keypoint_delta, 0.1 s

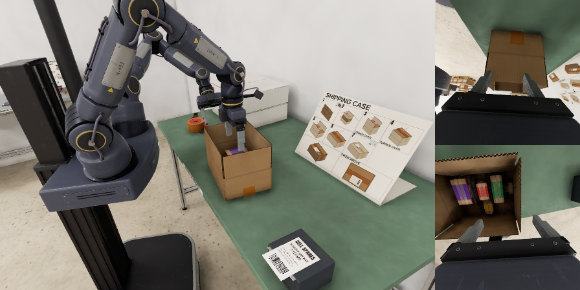R 24 393 753, 0 100 0, 28 0 -96, 110. L -49 429 1022, 20 71 -68, 96 0 28, 70. Base. Camera 621, -4 48 88, 100 9 0

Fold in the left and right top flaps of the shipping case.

R498511504501501500499501499 L504503495498499499498499500 B500500500
